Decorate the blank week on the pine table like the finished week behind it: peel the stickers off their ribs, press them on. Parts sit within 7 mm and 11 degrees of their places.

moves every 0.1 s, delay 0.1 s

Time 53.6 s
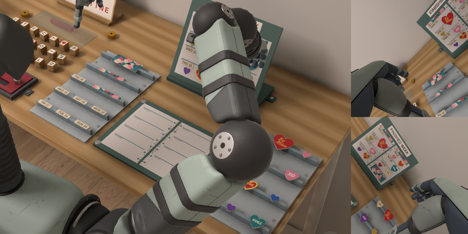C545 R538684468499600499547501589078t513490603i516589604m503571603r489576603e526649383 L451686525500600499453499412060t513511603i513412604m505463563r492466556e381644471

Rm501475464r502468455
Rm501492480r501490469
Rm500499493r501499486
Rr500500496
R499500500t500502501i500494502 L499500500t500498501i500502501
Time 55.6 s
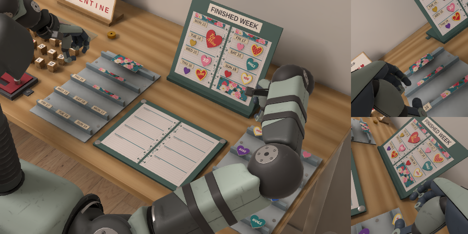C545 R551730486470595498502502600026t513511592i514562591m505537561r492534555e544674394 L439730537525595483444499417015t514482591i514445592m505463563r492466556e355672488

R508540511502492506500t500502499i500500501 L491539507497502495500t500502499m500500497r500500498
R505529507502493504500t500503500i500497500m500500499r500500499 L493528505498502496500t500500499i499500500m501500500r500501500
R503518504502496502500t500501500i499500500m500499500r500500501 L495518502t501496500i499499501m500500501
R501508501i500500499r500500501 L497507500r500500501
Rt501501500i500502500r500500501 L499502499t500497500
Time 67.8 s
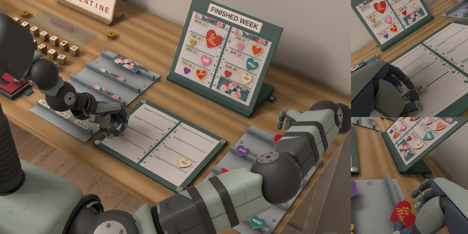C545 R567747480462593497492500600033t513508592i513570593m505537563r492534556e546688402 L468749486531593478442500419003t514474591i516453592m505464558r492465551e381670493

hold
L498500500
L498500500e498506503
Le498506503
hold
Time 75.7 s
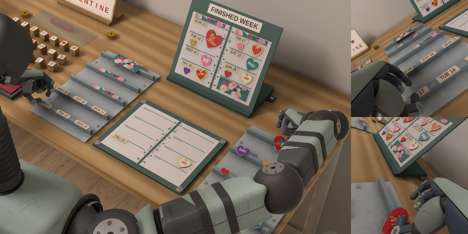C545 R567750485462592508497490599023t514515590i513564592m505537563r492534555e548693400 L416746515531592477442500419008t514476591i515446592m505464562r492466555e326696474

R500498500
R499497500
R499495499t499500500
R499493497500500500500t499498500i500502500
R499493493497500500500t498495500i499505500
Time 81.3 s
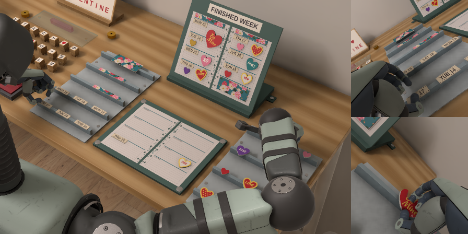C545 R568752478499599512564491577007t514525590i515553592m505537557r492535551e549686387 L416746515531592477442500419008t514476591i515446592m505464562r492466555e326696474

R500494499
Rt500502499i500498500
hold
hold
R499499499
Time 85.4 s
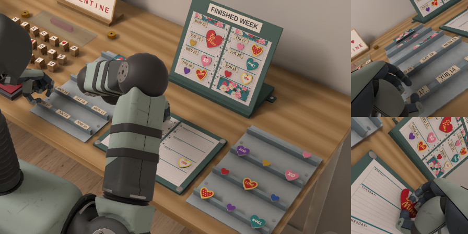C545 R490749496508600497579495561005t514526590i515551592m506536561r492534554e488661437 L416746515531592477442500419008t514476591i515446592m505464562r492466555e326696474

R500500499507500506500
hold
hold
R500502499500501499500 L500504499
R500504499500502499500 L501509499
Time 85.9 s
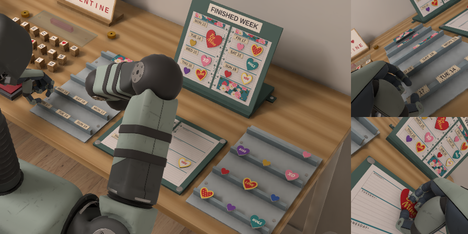C545 R490750496501600505580496560005t514526590i515551592m506536561r492534554e495660435 L416746515531592477442500419008t514476591i515446592m505464562r492466555e326696474

R501505499 L501509499
R501505498 L501506499
R501504498t500501500i500499500 L501503498
R500503498t500499500i500501500 L500502498t500498500i500502500
L500500499501500499500t500495500i500506500
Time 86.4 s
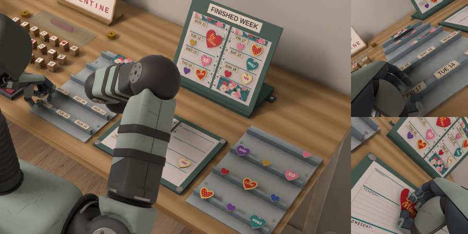C545 R490752496502600505580495559006t514526591i515551592m506536561r492534554e494662437 L416750515531592477442500419008t514476591i515446592m505464562r492466555e326697474

R500501499
R501501499 L500499499500500500500t500499499i500506499
R501501499t500498500i500501500 Lt500502499i501506499
R501501499t499494500i499506500 Lt500502499i500502499
R500501499t499490501i498511499m500500501 Lt500499499i500502499m500500499r500500499
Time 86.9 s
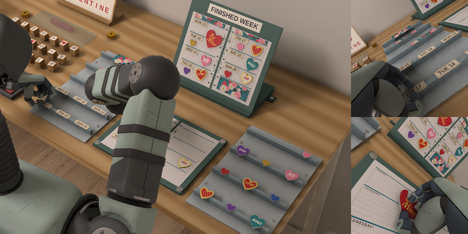C545 R490753496502600505580495559009t514523591i515553592m506536561r492534554e494662437 L416750515531592478442500419003t514474591i515453592m505464562r492466555e326698474

Rt499490500i498511498r500500501 Li500501498m500500498r500500498
Rt500496499i499507498m500500501 Lt500497499i500503498m500500497r500500497
Rt500500499i500501499
Rt500501500i500500501 Li500503499m500500498r500499498
Rt500502500i500497500m500500499r500500499
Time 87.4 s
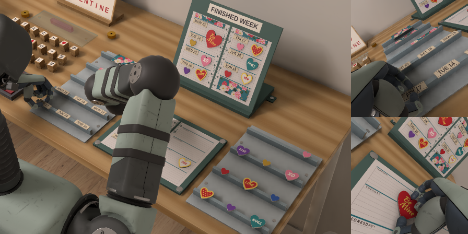C545 R490753496502600505580495559024t513514590i513564591m506536562r492534555e493662437 L416750515531592478442500419003t514474590i515453591m505464559r492466552e326698474

Rm500500498r500500498 L501499499m500500499r500499499
Rm500500497 Lt501497499
Ri500498500m500500498 L501497499
Rt500501500i500499500m500500501r500500501 L501495499
Rt500499500i500501500m500500502 L500493499
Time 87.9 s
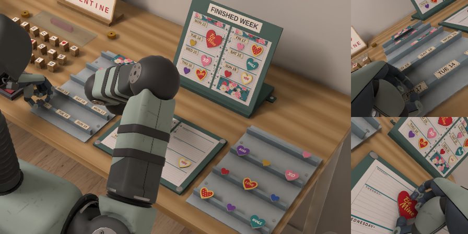C545 R490753496502600505580495559023t513514591i513564591m506536559r492534553e493662437 L416749515531592478442500419003t514474590i515453592m505464558r492465551e326697474

R500497499 L500492498
R500495499 L500492498
R501495499m500500501
Rr500500501
L500499499
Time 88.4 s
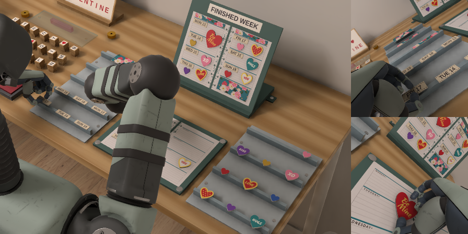C545 R490752496502600505580495559025t513513591i513565591m506536561r492534555e494662437 L416746515531592478442500419003t515474591i515453592m505464558r492465551e326697474

R500500498m500500501
hold
R501499500
R510497506504500496500
R517496510507500492500
R515499509505500494500
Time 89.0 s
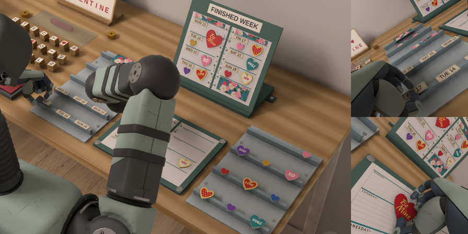C545 R492752497504600507580492559025t513513591i513565591m506536562r492534555e493662437 L416746515531592478442500419003t515474591i515453592m505464558r492465551e326697474

R508502504
R503502501
R501501499
hold
R500501499
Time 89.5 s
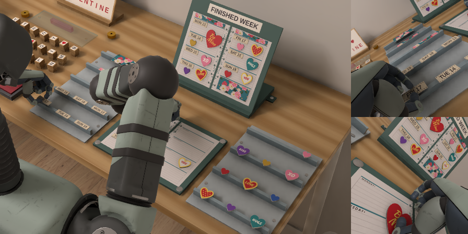C545 R496752500510599512580485558025t513513591i513565591m506536562r492534555e493663438 L416746515531592478442500419003t515474591i515453592m505464558r492465551e326697474

R500501499
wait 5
R501501499
Rt501500500
hold
hold
R500497499 L506498498
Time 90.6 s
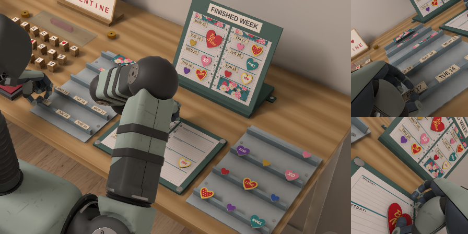C545 R496753500509599511580486559025t513514590i513565591m506536562r492534555e493663438 L416746515531592478442500419003t515474591i515453592m505464558r492465551e326697474

R501493498t500501500 L513497496
R504488496501498500500 L523496493
R508486492501496501500 L531496491
R514487485500492503500 L538496490
R519489479500489504500 L542497489
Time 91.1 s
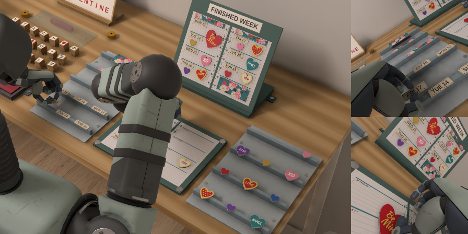C545 R497749499509599512578486561024t513514590i513565591m506536562r492534555e495660435 L425745513531592477441500419003t515474591i515453592m505464558r492465551e332690479

R523493475500486505500 L544498488
R525496473500485506500 L544499488
R526498473500485506500 L543499488e543486519
R525499473500485506500 L543498488
R525500472500484506500e551518445 L543498489501500499500
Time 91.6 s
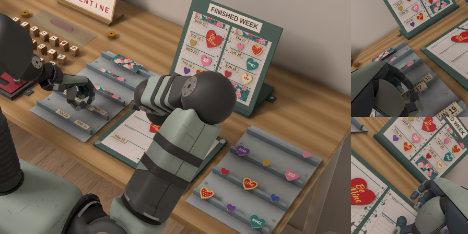C545 R509746486496599513562492578024t513514590i513565591m506536562r492534555e519655415 L448745507531592477441500419003t515474591i515453592m505464558r492465551e352678490

R525500472500484506500 L543498489
R526500472500484506500 L543499488
R526499473500484506500 L543499488
R525500473500484506500 L542499489
R525500473500485505500 L542499489
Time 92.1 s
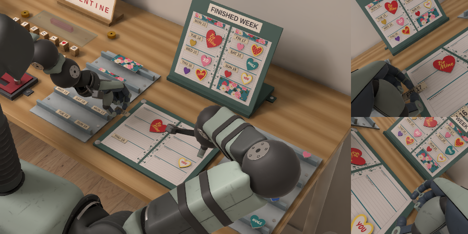C545 R522746472482598510538498593024t513514590i513565591m506536562r492534555e541667385 L471745502531592478441500419003t515474591i515453592m505464558r492465551e377672494

R524500473500485505500 L542499489
R523499473500484506500 L541498489
R523499473500484506500 L541499489e543505493
R524500473499484505500 L541500490e543507491
R522500475499485505500 L538504490e539509490
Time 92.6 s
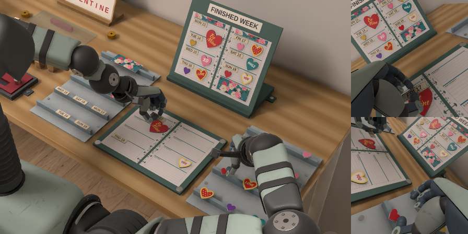C545 R535746458469595504510500599024t513514590i513565591m506536562r492534555e547681364 L494744496531592478441500419003t515474591i515453592m505464558r492465551e401672492

R519500478500487504500 L533507491e535510490
R513500484500491503500 L524509494e527510492
R508500490500494502500 L515509496e518509495
R502500495 L506506498e510508498
hold
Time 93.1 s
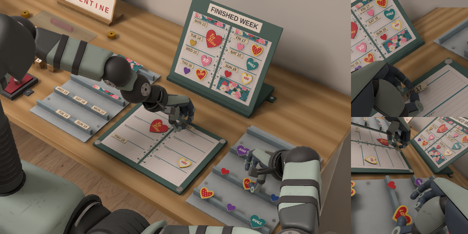C545 R544746448462593497490500599024t513514590i513565591m506536562r492534555e547685360 L510748492531592478441500419003t515474591i515453592m505464558r492465551e417676488

R498499499
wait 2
L499500500
R498499500
R497499500 L498500500
hold
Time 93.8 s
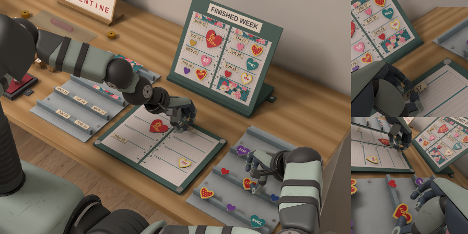C545 R544747448462592496489500599024t513514590i513565591m506536562r492534555e547685360 L511749492531592478441500419003t515474591i515453592m505464558r492465551e417677488

hold
hold
R498504500 L499504500500499500500
R498509500 L499508500500498500500
R498509500 L498508500
R498506500500501500500 L498505500
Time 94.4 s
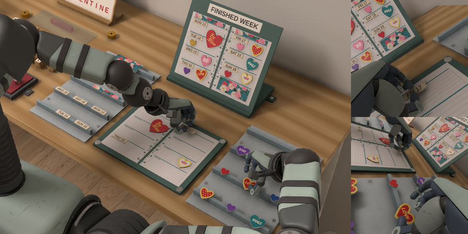C545 R544748448462593496489500599024t513514590i513565591m506536562r492534555e547686361 L511751492531592478443500418003t515474591i515453592m505464558r492465551e418678488

R498503500 L499503500
hold
L499500499
Rt500501500i500498500 Lt500498499i500501500
Rt500504500i500495500 Lt500499500
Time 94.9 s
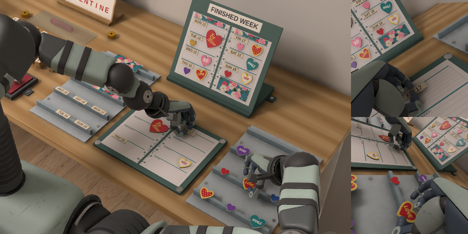C545 R543751448462592496490500600024t513514590i513565591m506536562r492534555e547686361 L511753493532592478443500418003t515474591i515453592m505464558r492465551e418679488

Lt500501500i500499500
Rt500502500i500495500
Rt500498500i501495500 Lt500502500i500498500
Ri501495500 Lt500502500i499495500m500500502r500501502
Ri501495500 Lt500501500r500501503
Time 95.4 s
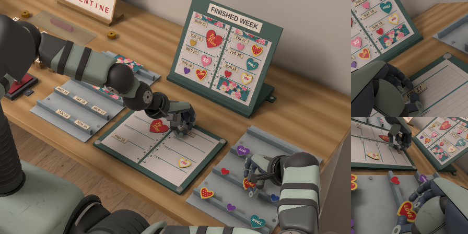C545 R544750448462592497490500600019t513516590i514558591m506536562r492534555e547686361 L510753492532592478443500418005t514475591i515452592m505464558r492465551e418679488

R499500499t500501500i500499500 Lt500499500m500500503r500501503
Rt500503500i500498499m500500498r500500499 Lt500498500r500500502
Rr500500497 Li500499500m500500502
Ri500498499m500500497 Lr500500501
Rt500501500m500500497 Lm500500501
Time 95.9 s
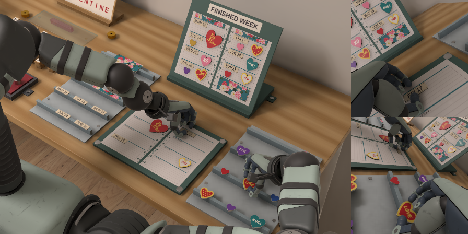C545 R544750448462592497490500600018t513516591i514557592m506536561r492534554e547686361 L510753492532592478443500418007t514475591i515447592m505464561r492466555e418679488

Rr500501498
Rm500500498 L499498500
L500497501500499500500
R499499499 L504496504504497497500
R499498499 L508497505508496494500
R498496499 L505499503507497495500
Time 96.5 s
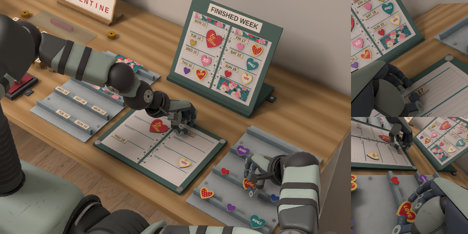C545 R544750448462593496490500600018t513516591i514557592m506537557r492535551e547686361 L511752493533592481445503417006t514474591i515447592m505464562r492466555e419678487

R498493499 L501502501
R498491500 L498502500
R499491500 L498501500
hold
L498501500
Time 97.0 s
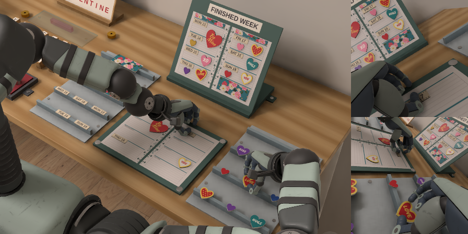C545 R543747448462592497490500600018t513516591i514557592m506537557r492535551e547685360 L513753495538592487447510416006t515474590i515447592m505464562r492466555e420679487

hold
L498501499
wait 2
L499501500
Lt499502501
R498499500 L499500500
R494498502500499500500 L499497500
R488497504 L498493500t499504501i500498500
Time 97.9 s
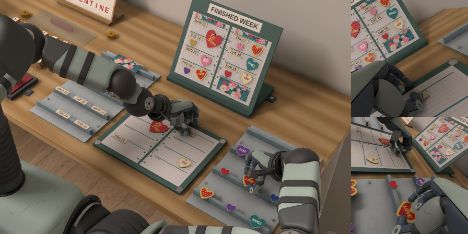C545 R543747448462592497490500600018t513516591i514557592m506537557r492535551e547685360 L513753495538592487447510416006t515474590i515447592m505464562r492466555e420679487

R479496508500498500500 L495488504t498507501i499495500
R470496511500497500500 L490484511500500500500t499509501i499492500
R463497515500497500500 L484485521t499510500i498490499
R460499516500496500500 L478488530499501501500
R460499517500496500500 L473493537498501501500t500503499i500496500
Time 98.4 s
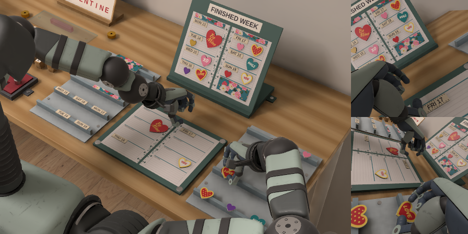C545 R530746454462592494485500599018t513516591i514557592m506537557r492535551e547682364 L508747501537592487447510416022t513485591i513437591m505464562r492466555e415676488

R460499517500496500500e500490524 L471496540498501501500
R459499516500496500500e499491525 L469498541498501501500e471507514
R460499516501496500500 L470499541498501501500
R460499516501496500500 L470500542498501501500
R460499516500496500500 L470500541499501501500
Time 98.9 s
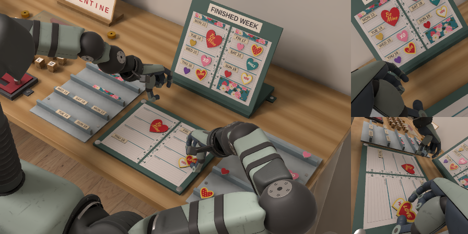C545 R509746463463592492478500598018t513516591i514557592m506537557r492535551e546676377 L493745522535592483445505417025t513487591i514435592m505464562r492466555e399677495

R460500516500496500500 L470500541499501501500
R460499517500497500500 L470499541498501501500
R460499517500497500500 L470499541498501501500
R461501516501496500500 L470500540499501501500
R464503515501496500500 L473500538499501501500
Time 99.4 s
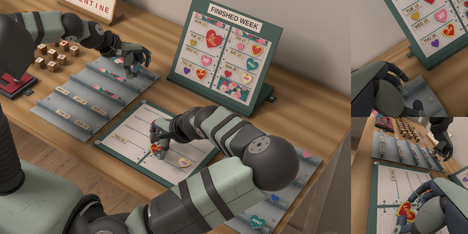C545 R487746472464592489471500596018t513516591i514557592m506537557r492535551e541670395 L477746545533592480443502418025t513487591i514435592m505464562r492466555e390680497

R468505513500497500500e489502531 L476499533499500501500
R476508509500498500500e492505525 L482499524499500501500
R485508505 L489499515
R493505502 L495499506
hold
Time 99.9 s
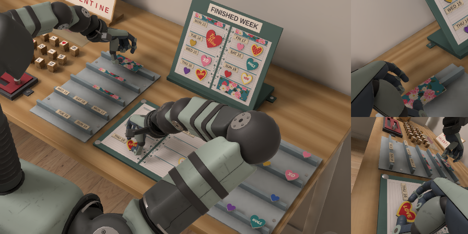C545 R475749477464593487467500594018t513516591i514557592m506537557r492535551e536670409 L467746559531592478442500418025t513487591i514435592m505464562r492466555e390683499

hold
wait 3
R501499499 L500499498
L501498497
hold
R500499499500499500500
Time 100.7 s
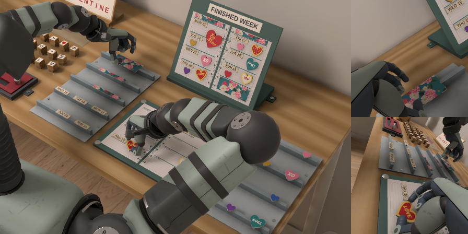C545 R475750477464593487467500595018t513516591i514557592m506537557r492535551e536670409 L467746558531592478443500418025t513487591i514435592m505464562r492466555e390683499

hold
hold
R499504499 L499505499
R499508499 L499510498
R499508499 L499511498
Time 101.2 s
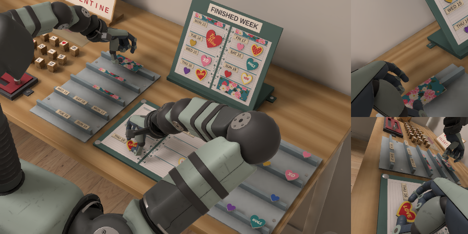C545 R475750477464592487467500594018t513516591i514557592m506537557r492535551e536670409 L468746558531592478442500418025t513487591i514435592m505464562r492466555e390684499

R499505500 L499507499
R500503499 L499503499
R500502499 L499501499
hold
hold
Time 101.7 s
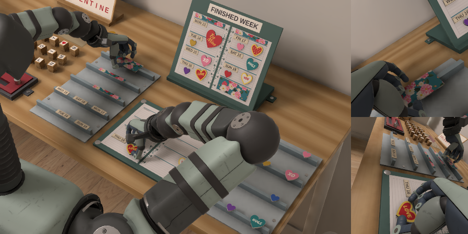C545 R475753477464592487466500594018t513516591i514557592m506537557r492535551e536672411 L467750558531592478443500418025t513487591i514435592m505464562r492466555e389685499

Ri500498499 Lt500499500i500502500
R500499499500499500500i500499500 Lt500495500i500505500
Rt500499500i500501500 Li500505500
Li500505500
Rt500498500i500502500 L500500499t500502500i501505500
Rt500498500i499506500m500500502r500499502 Li501505500
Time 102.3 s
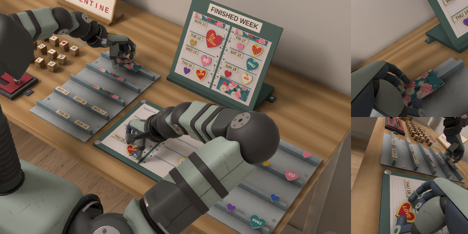C545 R475753477464592487466500594019t513516591i514557592m506537557r492535551e536672411 L467750558531592478443500418019t513484591i514440592m505464562r492466555e389685499

Rt500499500i499505500m500500504r500499503 Lt500501500i500501500
Rt500501500r500499503 Lt500498499i500502499m500500499r500500499
Rm500500503r500500502 Lm500500498r500500498
Lt500497499m500500497r500500497
Rr500500501 Lt500498500
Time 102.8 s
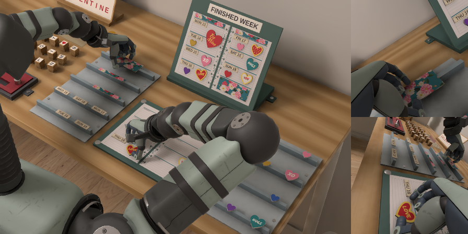C545 R475753477464592487466500594022t513515591i513563592m506536561r492534554e536672411 L467750558531592478443500418019t513485590i514442592m505464561r492466554e389686499

R500498499 Lm500500498r500499498
R499497501501501500500 Lm500500498
R496496508506503502500 L500499499
R494496514510504504500 L500498499
R495499511507503503500 L500496499
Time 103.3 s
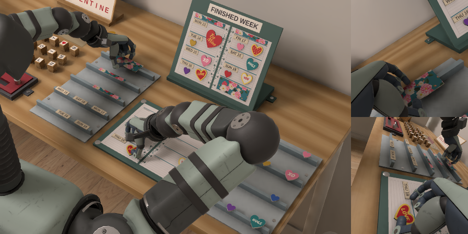C545 R474752479463593491468497595022t513515591i513563592m506536562r492534555e536672411 L467750558531592478442500418019t513484591i514441592m505464558r492465552e389686499

R498501504503501501500 L500493499
R499501499 L499491499
R500501498 L499491499
R500501498 L499494499
hold
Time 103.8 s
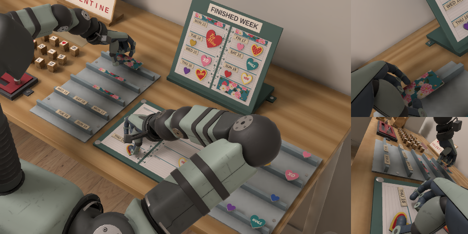C545 R473752482461592498470490595022t513515591i513563592m506536562r492534555e537674411 L467747558531592478442500418019t513484591i514441592m505464557r492465551e389684499

R500501499
R500502499t500500499
L500499499
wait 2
Rt499500501
R500500499 L500499498
R500497499 L501498494
